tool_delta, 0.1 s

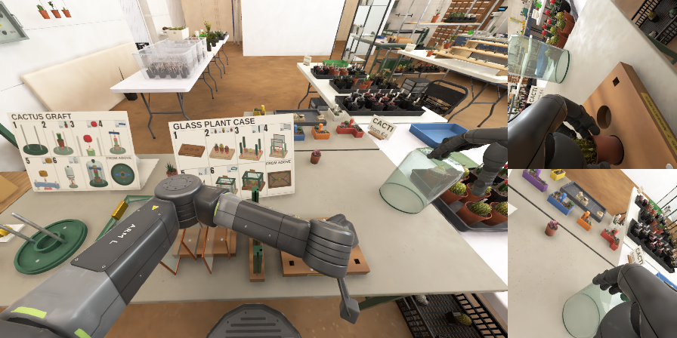R 461 274 278, 0 100 0, -1 0 100, 96, tips 15 -12 123, 21 106 124, 4 106 125, -13 107 122, -28 104 102. L 196 467 203, -13 90 42, -97 -4 -22, 36, tips 15 -20 125, 21 -69 126, 4 -71 126, -12 -64 122, -28 -67 109. Base. Head -1 40. Camera 536, 0 69 72, 100 0 0

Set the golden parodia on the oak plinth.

R500500500 L504500507500500500485t500495500i500501499m500503499r500499500l500499500 B500500500 E500500
